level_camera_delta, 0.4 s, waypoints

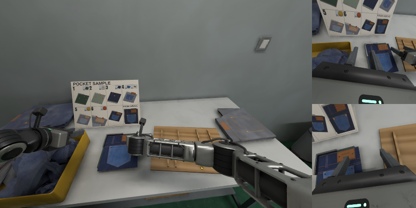R -80 496 414, -6 67 74, 100 0 8, 90. L -336 372 338, 17 61 77, 98 0 -22, 36. Base. Camera 1361, 0 57 82, 100 0 0

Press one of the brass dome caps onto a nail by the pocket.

R593492477500505499500 L480486504500498500500 B500500500
